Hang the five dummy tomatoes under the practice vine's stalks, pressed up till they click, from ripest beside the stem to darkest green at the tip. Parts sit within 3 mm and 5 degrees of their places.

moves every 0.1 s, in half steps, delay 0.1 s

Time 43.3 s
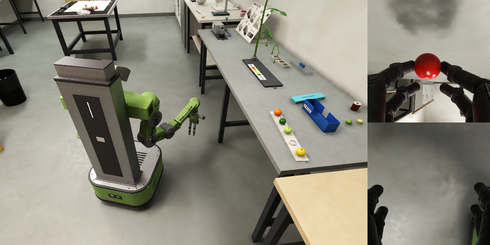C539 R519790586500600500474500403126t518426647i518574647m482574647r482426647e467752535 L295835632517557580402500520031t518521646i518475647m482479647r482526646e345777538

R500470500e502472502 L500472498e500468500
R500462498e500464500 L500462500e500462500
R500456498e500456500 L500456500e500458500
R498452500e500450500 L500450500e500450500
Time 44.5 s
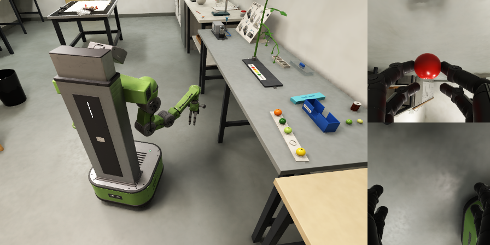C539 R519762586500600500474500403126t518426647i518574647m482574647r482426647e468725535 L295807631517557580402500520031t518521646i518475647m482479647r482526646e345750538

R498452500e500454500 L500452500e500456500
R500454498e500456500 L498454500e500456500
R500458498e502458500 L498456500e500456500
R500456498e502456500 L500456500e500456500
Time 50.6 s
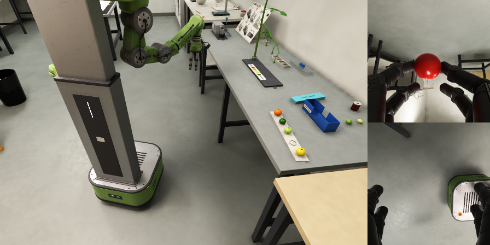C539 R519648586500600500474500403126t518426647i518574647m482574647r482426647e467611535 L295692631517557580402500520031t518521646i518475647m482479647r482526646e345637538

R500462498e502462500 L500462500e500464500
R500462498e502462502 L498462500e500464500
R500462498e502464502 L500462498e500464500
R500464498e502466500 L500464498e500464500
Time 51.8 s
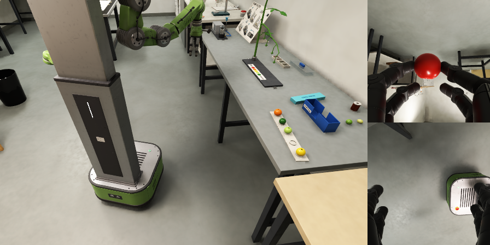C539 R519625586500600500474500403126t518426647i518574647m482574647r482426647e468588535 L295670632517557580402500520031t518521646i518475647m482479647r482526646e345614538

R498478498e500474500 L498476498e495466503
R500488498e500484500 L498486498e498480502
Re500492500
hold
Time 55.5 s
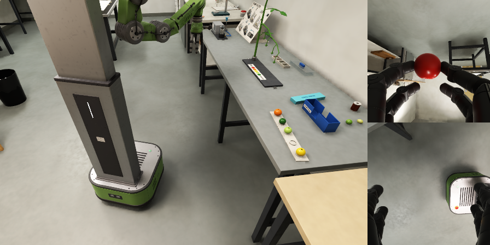C539 R520621584500600500473500404126t518426647i518574647m482574647r482426647e468583534 L278622678511557581401500513031t518521646i518475647m482479647r482526646e321591569

B503481468
B503476459
B504473452
B504469445
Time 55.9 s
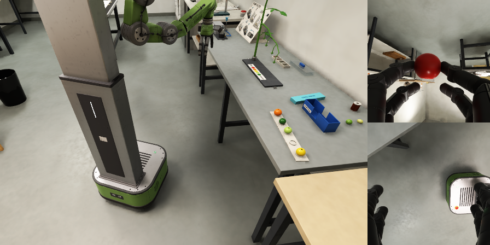C539 R537621571500600500463500407126t518426647i518574647m482574647r482426647e478583527 L305622688519557580403500523031t518521646i518475647m482479647r482526646e335591574

B505466439
B505462433
B505460428
B505457424
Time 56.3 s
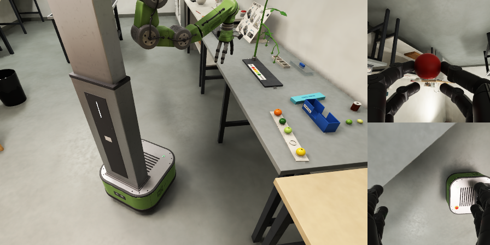C539 R561621542500600500447500415126t518426647i518574647m482574647r482426647e494583510 L354622700533557575409500540031t518521646i518475647m482479647r482526646e362591582

B505455420
B505453417
B505452415
B506451413
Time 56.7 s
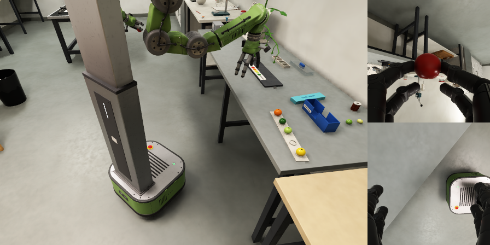C539 R584621499500600500429500430126t518426647i518574647m482574647r482426647e511583484 L420622701550557565420500561031t518521646i518475647m482479647r482526646e398591584

B506451413
B505451414
B505452416
B505454418
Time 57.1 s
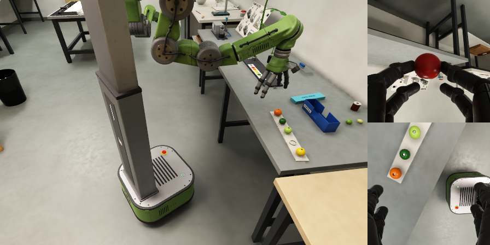C539 R597621448500600500413500450126t518426647i518574647m482574647r482426647e522582452 L488622685564558551438500579031t518521646i518475647m482479647r482526646e438591577

B505456421
B505458425
B505460430
B505464436
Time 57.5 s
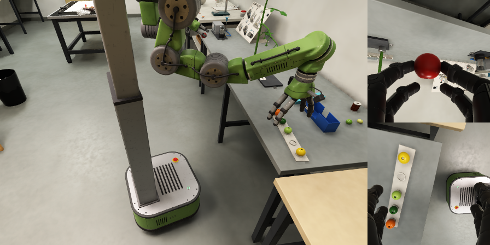C539 R597621401500600500404500471126t518426647i518574647m482574647r482426647e525582421 L544621656574557535457500590031t518521646i518475647m482479647r482526646e472591562

B505467441
B504471448
B503474455
B503479463
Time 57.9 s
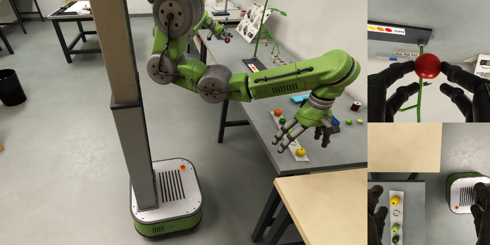C539 R591621367500600500401500487126t518426647i518574647m482574647r482426647e523582398 L581621627579557523473500596031t518521646i518475647m482479647r482526646e495591546

B503484471
B502488479
B501493487
hold
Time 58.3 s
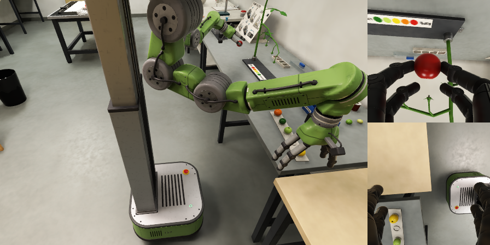C539 R585621351500600500400500495126t518426647i518574647m482574647r482426647e520583386 L596621611580557516480500598031t518521646i518475647m482479647r482526646e506591536

hold
hold
hold
hold
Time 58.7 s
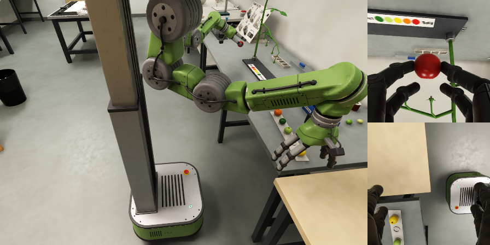C539 R585621352500600500400500495126t518426647i518574647m482574647r482426647e520583385 L596622611580557516481500598031t518521646i518475647m482479647r482526646e507591535

hold
L506494499
L516490503
L530484511500496500500
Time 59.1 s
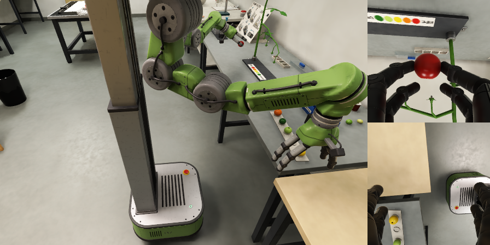C539 R585621351500600500400500495126t518426647i518574647m482574647r482426647e520583385 L598621611580557516481500598031t518521646i518475647m482479647r482526646e507591535

L548480515500494500500
L568474519500490500500
L580472519500486500500
L580474519502484500500
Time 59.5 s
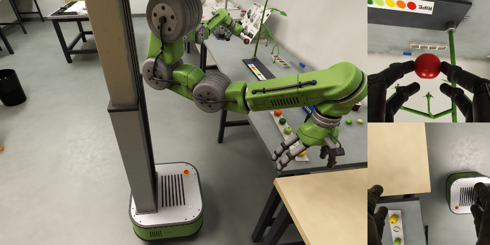C539 R585621352500600500400500495126t518426647i518574647m482574647r482426647e520583385 L609617615579558519476500597031t518521646i518475647m482479647r482526646e513587539

L574480518502486500500
L560484515
L546488512500496498500
L529494506
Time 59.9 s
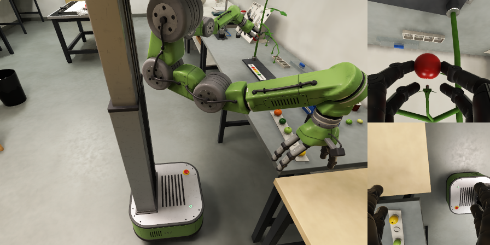C539 R585621351500600500400500495126t518426647i518574647m482574647r482426647e520583385 L624614619578558525469500595031t518521646i518475647m482479647r482526646e524579544

L518496504
L506496499
hold
hold
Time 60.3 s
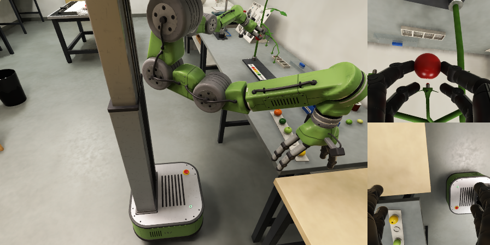C539 R585621351500600500400500495126t518426647i518574647m482574647r482426647e520583385 L628614620578557526468500595031t518521646i518475647m482479647r482526646e527576546

hold
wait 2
L498494500498500500500
L496488501496500499500
L495484503496500499500
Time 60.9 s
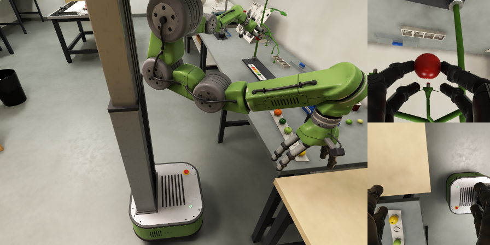C539 R585621351500600500400500495126t518426647i518574647m482574647r482426647e520583385 L628613620578557525468501595031t518521646i518475647m482479647r482526646e528576546

L496484501
L496482499
L497478497
L498474498500500498500
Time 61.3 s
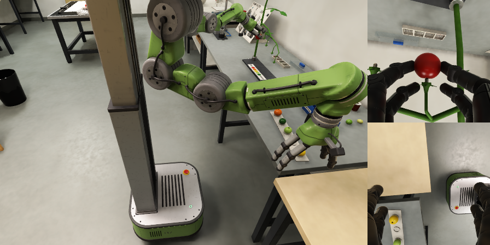C539 R585621352500600500400500495126t518426647i518574647m482574647r482426647e520583385 L627612621578558524468503595031t519521646i518475647m482479647r482526646e527575547

L497472497
L495470497
hold
L495472497
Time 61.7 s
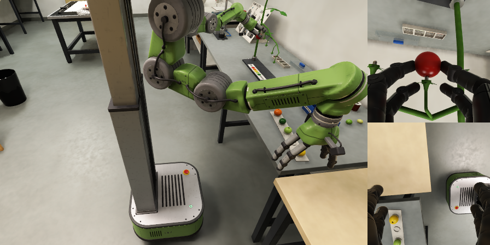C539 R585621352500600500400500495126t518426647i518574647m482574647r482426647e520583385 L628611621578558524468503595030t519522647i518476647m482479647r482526646e527575547

hold
L493478496
L489496495
L487494495
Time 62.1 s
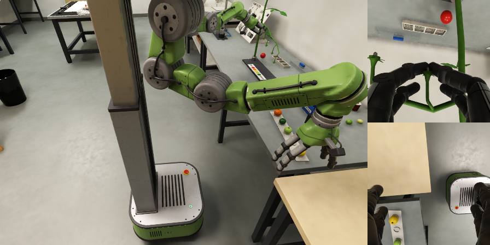C539 R585621351500600500400500495126t518426647i518574647m482574647r482426647e520582385 L629609621579556525468503595000t519505641i518494642m482479647r482526646e528574547

hold
hold
hold
hold
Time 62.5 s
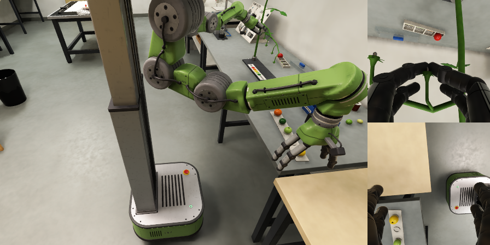C539 R585621352500600500400500495126t518426647i518574647m482574647r482426647e520582385 L629609621579556525468503595000t519505641i518494642m482479647r482526646e527574547

L491504496500500502500
L487514495
L483514494
hold
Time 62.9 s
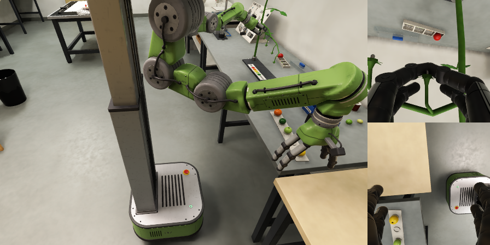C539 R585621352500600500400500495126t518426647i518574647m482574647r482426647e520582385 L629610621579556525468503595000t519501639i518497640m482479647r482526646e528575547

hold
hold
hold
hold
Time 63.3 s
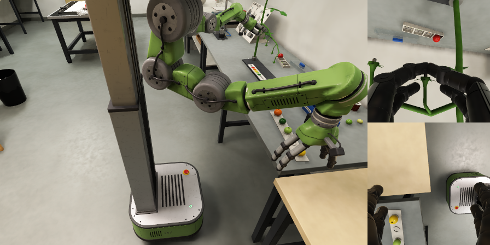C539 R585621352500600500400500495126t518426647i518574647m482574647r482426647e520582385 L627610621579556525468503595000t518502639i518495641m482479647r482526646e527575547

hold
L497506497500500500500t500518507i500496501m500498500r500497500
L495516497t500527507i500476505m500493500r500502500
L491536496t500529506i500473505m500490499r500506500
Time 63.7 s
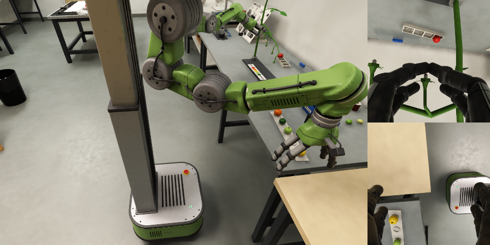C539 R585621351500600500400500495126t518426647i518574647m482574647r482426647e520583385 L627611621579556525468503595000t518509642i518494641m482478647r482525646e527575547

L487554493t500517502m500491500
L487556493
L489548495
L491534496i500499500
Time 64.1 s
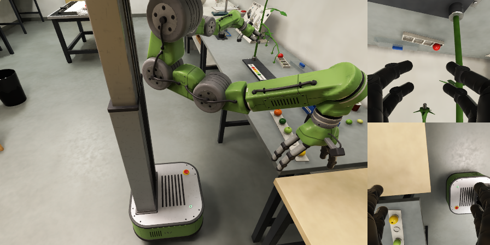C539 R585621351500600500400500495126t518426647i518574647m482574647r482426647e520583385 L625621620579557525468503595048t518532646i518468647m482469647r482531646e526579546

L493522496
Lt500499500i500501500
hold
hold
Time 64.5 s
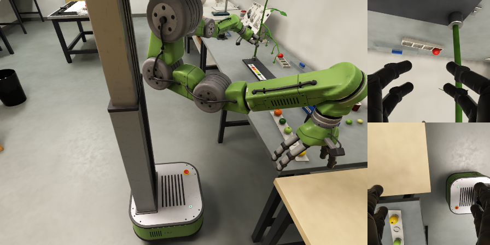C539 R585621351500600500400500495126t518426647i518574647m482574647r482426647e520583385 L625626620579556525468503595048t518532646i518468647m482469647r482531646e526581546

hold
L487498495500502500500
L474498490500504502500
L453498482501506504500
L437498472501508504500
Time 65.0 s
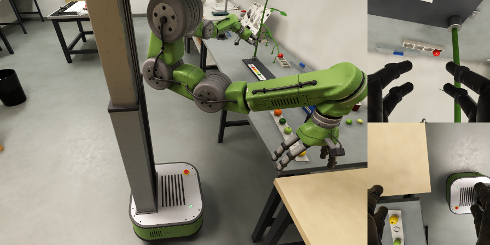C539 R585621351500600500400500495126t518426647i518574647m482574647r482426647e520583385 L621626619578557523470503595047t518532646i518468647m482469647r482531646e524582545

L422506454499512506500
L418512437498514508500
L428522419500516508500
L442528410500516508500
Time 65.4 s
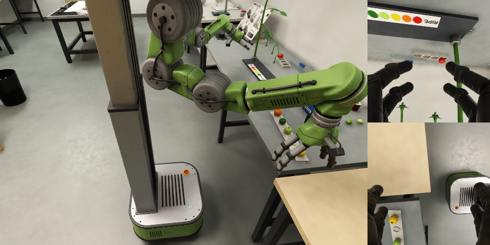C539 R585621351500600500400500495126t518426647i518574647m482574647r482426647e520582385 L605628608577561518477501597047t518531646i518468647m482469647r482531646e513590537

L453532404498516508500
L458532401498516508500
L460532403498516508500
L462528412498514508500
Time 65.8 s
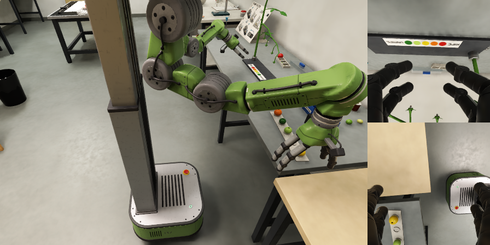C539 R585621351500600500400500495126t518426647i518574647m482574647r482426647e520583385 L596634588575566510487500599047t518531646i518468647m482469647r482531646e503598523

L469524428499512506500
L476520443499510504500
L484514460499508504500
L489508475
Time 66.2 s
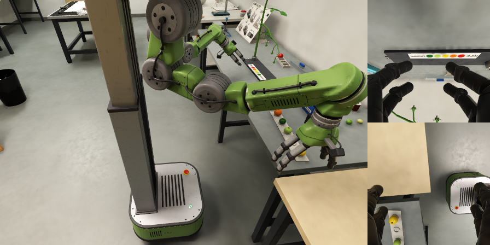C539 R585621351500600500400500495126t518426647i518574647m482574647r482426647e520583385 L590639574573569504495500600047t518531646i518468647m482469647r482531646e497601512

L494502489
hold
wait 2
B499501500
B498504498
